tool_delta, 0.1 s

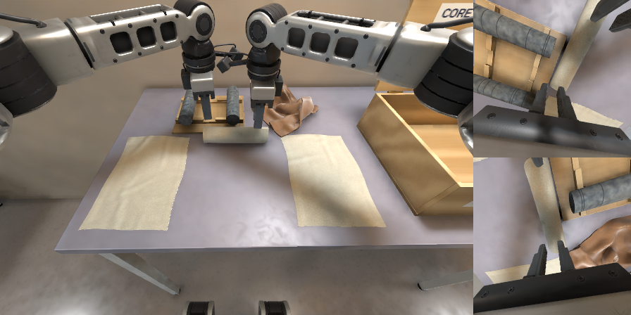R 55 318 409, 0 100 0, 2 0 100, 22. L -79 313 439, 0 100 3, 15 3 -99, 20. Base. Head 0 49. Camera 398, 0 75 66, 100 0 0

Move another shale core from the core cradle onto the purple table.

R500480496500500502505 L491494492503501485503 B500500500
